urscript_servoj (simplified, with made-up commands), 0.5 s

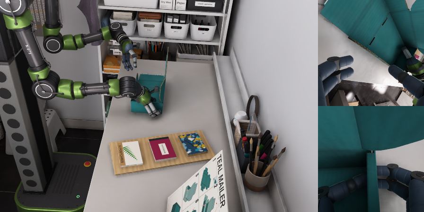R joints -6 2 93 39 -61 71, 614 -124 6, 63 -6 -77, 0 -100 7, 4, tips 0 -11 126, 12 11 129, -12 10 128. L joints 17 -14 116 74 -77 108, 461 142 96, 32 -52 -79, 44 -66 61, 60, tips 0 39 138, 12 -39 139, -12 -38 139. Torso joints 747. Base. Camera 608 -1318 923, 0 81 -59, 100 3 5
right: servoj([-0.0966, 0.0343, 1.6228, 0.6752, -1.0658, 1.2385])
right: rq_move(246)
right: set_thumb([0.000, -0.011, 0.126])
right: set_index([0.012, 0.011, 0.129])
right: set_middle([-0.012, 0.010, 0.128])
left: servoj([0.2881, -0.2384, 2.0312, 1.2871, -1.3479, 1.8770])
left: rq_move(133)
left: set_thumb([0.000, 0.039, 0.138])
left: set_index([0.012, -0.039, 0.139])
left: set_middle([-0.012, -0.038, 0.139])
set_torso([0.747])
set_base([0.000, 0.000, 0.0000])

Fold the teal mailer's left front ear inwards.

right: servoj([-0.0926, 0.0178, 1.5953, 0.7054, -1.0125, 1.1726])
right: rq_move(255)
right: set_thumb([0.000, -0.003, 0.122])
right: set_index([0.012, 0.005, 0.126])
right: set_middle([-0.012, 0.005, 0.126])
left: servoj([0.1432, -0.1180, 1.8266, 1.2264, -1.2988, 1.7732])
left: set_thumb([0.000, 0.040, 0.137])
left: set_index([0.012, -0.038, 0.139])
set_base([0.000, 0.000, -0.0001])
